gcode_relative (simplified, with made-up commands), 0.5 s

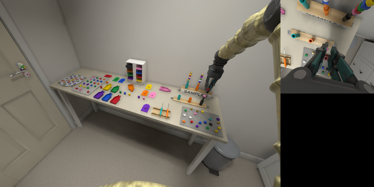R 886 -400 986, 1 0 -100, -24 -97 0, 15. Camera 136 12 1455, 78 11 -62, 14 -99 0

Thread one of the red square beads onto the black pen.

G91 G1 X0.0 Y-0.7 Z-47.3 A0.0 B0.0 C0.0 S0.0
